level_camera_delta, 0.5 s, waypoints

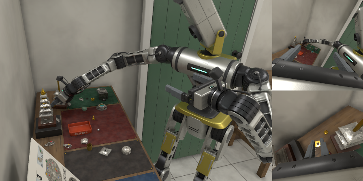R -419 681 1100, -73 68 9, 12 0 99, 17. L 168 309 663, -57 7 82, 81 -12 58, 110. Base. Camera 750, 3 46 89, 100 -6 0

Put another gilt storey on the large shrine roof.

R519501501500501499492 L500500500500500500500 B500500500
